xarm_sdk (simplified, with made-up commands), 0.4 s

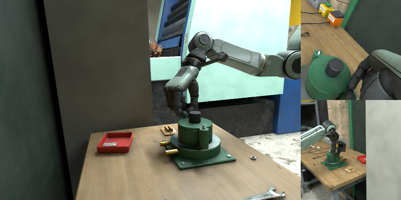R 697 35 914, -5 9 -99, 88 47 0, 0, tips 22 41 128, 26 68 131, 8 53 82, -13 49 73. Camera 896 643 1110, -14 -97 -21, -99 15 -5
arm.set_servo_cartesian([696.9, 34.7, 914.1, -179.9, -6.1, 118.0])
arm.set_gripper_position(0)
arm.move_thumb(22.5, 41.3, 128.3)
arm.move_index(25.6, 68.0, 130.9)
arm.move_middle(8.1, 52.5, 82.1)
arm.move_ring(-13.1, 48.5, 73.3)

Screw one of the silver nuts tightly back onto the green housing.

arm.set_servo_cartesian([695.9, 33.7, 913.2, -180.1, -5.8, 85.8])
arm.set_gripper_position(2)
arm.move_thumb(22.8, 47.2, 125.6)
arm.move_index(26.1, 60.4, 127.2)
arm.move_middle(8.1, 52.5, 78.0)
arm.move_ring(-13.1, 49.8, 68.8)
